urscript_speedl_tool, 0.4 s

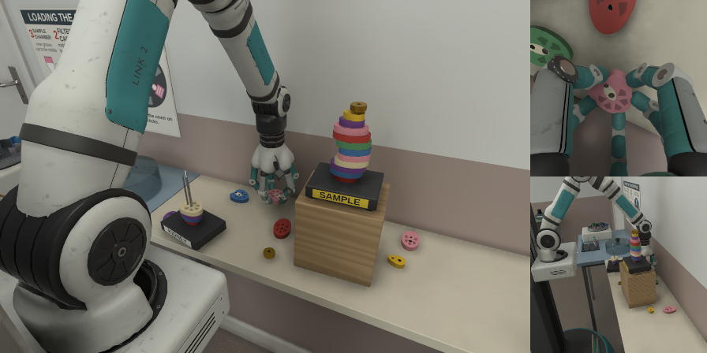R 9 475 701, 1 100 1, -69 0 73, 42, tips 0 -31 146, 24 -7 145, 14 16 145, -20 27 145, -34 -10 147. Camera 523, -2 51 86, 100 3 0

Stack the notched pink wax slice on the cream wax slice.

speedl(in_tool([0.050, 0.011, -0.086, 0.01, 0.00, 0.56]), a=5)
rq_move(212)
set_thumb([0.000, 0.000, 0.000])
set_index([0.001, -0.002, 0.002])
set_middle([-0.002, 0.003, 0.000])
set_ring([0.000, 0.000, 0.000])
set_little([-0.001, -0.003, 0.000])
